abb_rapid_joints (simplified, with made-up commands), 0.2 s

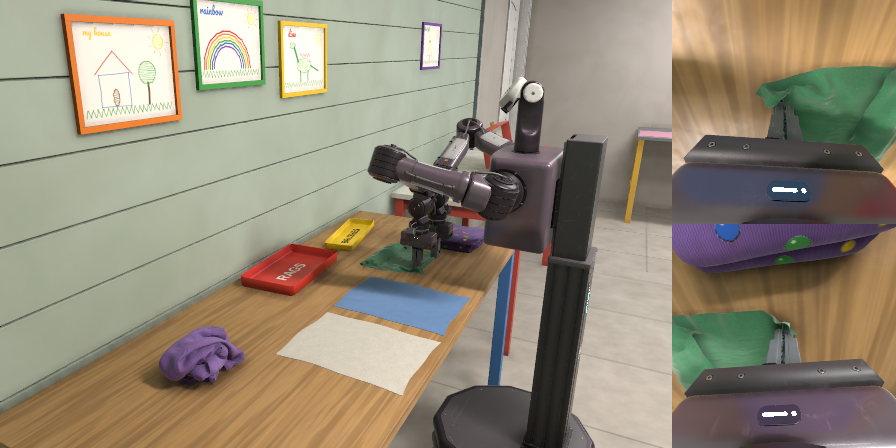R joints 109 28 -117 126 -66 4 94, 346 -90 793, 0 0 -100, -100 0 0, 2. L joints 107 20 -114 119 -67 5 97, 356 44 793, 0 0 -100, 100 -1 0, 2. Torso joints 611. Base. Camera -280 1641 1486, 49 -82 -31, -86 -51 0
T_ROB_R: MoveAbsJ [108.9,28.2,-116.9,125.7,-66.4,3.6,94.4], v10, fine, tool0;
T_ROB_R: g_MoveTo 2.2;
T_ROB_L: MoveAbsJ [106.7,19.6,-113.6,119.2,-67.1,4.9,97.0], v10, fine, tool0;
T_ROB_L: g_MoveTo 1.9;
Set_torso [611.2];
Set_base [0.0,0.0,0.0];

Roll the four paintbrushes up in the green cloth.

T_ROB_R: MoveAbsJ [108.7,28.2,-117.2,125.5,-66.3,3.4,94.3], v10, fine, tool0;
T_ROB_R: g_MoveTo 4.9;
T_ROB_L: MoveAbsJ [106.5,19.5,-113.8,119.1,-66.9,4.7,96.9], v10, fine, tool0;
T_ROB_L: g_MoveTo 4.0;
